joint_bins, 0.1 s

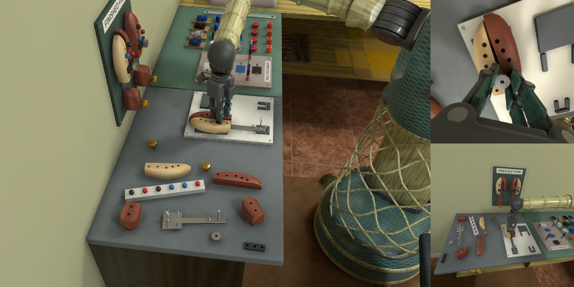R joints 133 85 42 115 -89 -84 118, 576 -550 79, 0 0 -100, -100 -2 0, 24. Torso joints 586. Base. Camera 1351 99 953, -53 -46 -71, -66 75 2

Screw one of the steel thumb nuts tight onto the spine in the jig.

128 128 128 128 128 128 128 1 128 128 128 128
